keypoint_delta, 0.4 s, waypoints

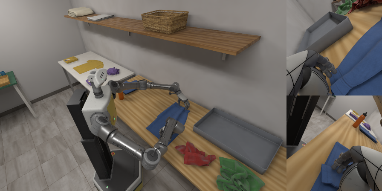R 87 1092 883, -4 100 4, -65 -5 76, 69, tips 12 8 134, 25 93 135, 7 93 135, -11 94 131. L 311 1092 1263, 3 100 -4, -68 5 73, 69, tips 12 -8 134, 25 -93 135, 7 -94 135, -11 -95 132. Base. Camera 1131, -5 58 81, 100 9 0

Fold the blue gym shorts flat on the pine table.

R483482586533477463541517454t500501500i500499500m500500500r500500500 L444490491535509458526476468t500500500i500500500m500500500r500500500 B500500500
